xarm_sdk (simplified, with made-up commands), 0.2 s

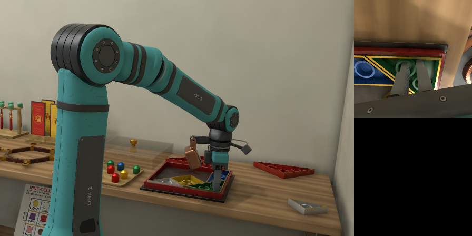R 595 -68 29, 0 1 -100, -83 -55 0, 14. Camera -536 -620 468, 83 53 -18, 54 -84 7
arm.set_servo_cartesian([595.2, -67.9, 28.6, -179.8, 0.3, -56.6])
arm.set_gripper_position(112)

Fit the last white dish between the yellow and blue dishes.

arm.set_servo_cartesian([595.7, -69.5, 50.5, -179.9, 0.3, -57.1])
